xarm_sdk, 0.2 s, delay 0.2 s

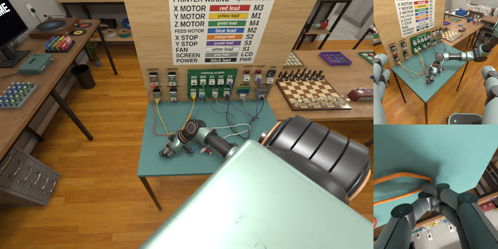R 472 -231 22, 35 58 -73, -60 74 30, 0, tips 0 7 140, 12 -10 141, -12 -7 143. L 430 127 554, 0 -96 -29, -100 0 0, 126, tips 0 75 145, 12 -74 147, -12 -74 147. Base. Camera 108 -52 746, 45 -42 -78, -68 -73 0
right.set_servo_cartesian([472.3, -230.9, 21.8, 157.7, 37.7, -155.0])
right.set_gripper_position(0)
right.move_thumb(0.0, 6.8, 139.5)
right.move_index(11.5, -9.6, 141.3)
right.move_middle(-11.5, -7.1, 142.8)
left.set_servo_cartesian([430.0, 127.4, 554.0, 179.5, -73.2, -89.5])
left.set_gripper_position(850)
left.move_thumb(0.0, 75.1, 145.5)
left.move_index(11.5, -74.1, 146.5)
left.move_middle(-11.5, -74.1, 146.5)
base.move(0.0, 0.0, 0.0)

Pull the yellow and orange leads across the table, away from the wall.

right.set_servo_cartesian([456.0, -210.7, 20.9, 157.7, 37.5, -156.8])
right.move_thumb(0.0, 23.9, 127.6)
right.move_index(11.5, -22.1, 133.2)
right.move_middle(-11.5, -22.7, 132.5)
left.set_servo_cartesian([430.5, 127.5, 553.8, 179.2, -73.2, -89.3])
base.move(0.0, -0.1, 0.0)
